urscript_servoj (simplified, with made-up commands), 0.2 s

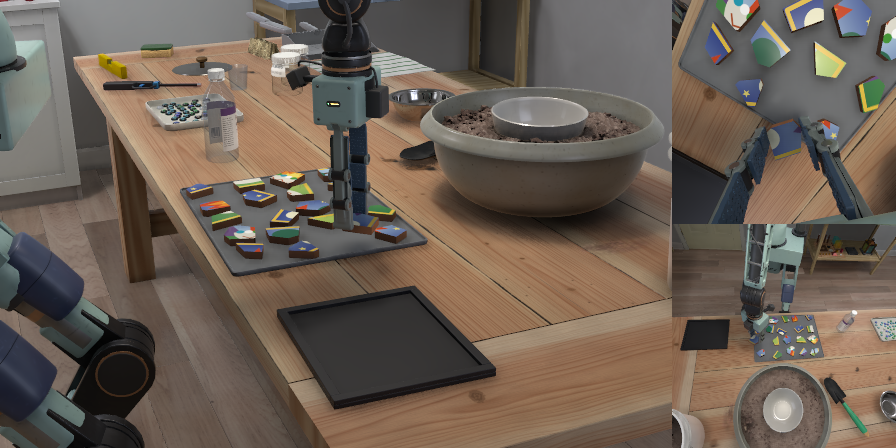R joints -5 47 -6 107 10 26 21, 499 2 68, 0 0 -100, 48 88 0, 42. Torso joints 270. Base. Camera 359 -1178 510, 9 93 -37, 99 -11 -3
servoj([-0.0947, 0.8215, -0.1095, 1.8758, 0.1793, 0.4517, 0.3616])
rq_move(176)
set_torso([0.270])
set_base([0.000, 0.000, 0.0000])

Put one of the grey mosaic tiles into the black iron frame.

servoj([0.0201, 0.8061, -0.0380, 1.8747, 0.0606, 0.4590, 0.1057])
rq_move(185)
